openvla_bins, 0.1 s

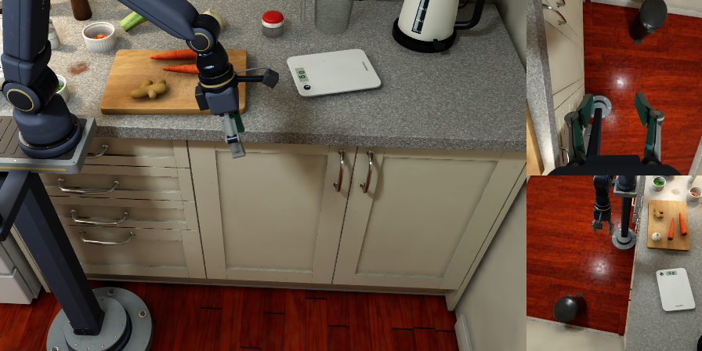R -50 -70 1038, 22 73 65, 5 66 -75, 66. Camera 1278, 0 -67 -74

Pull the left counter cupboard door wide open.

137 132 140 122 133 116 84
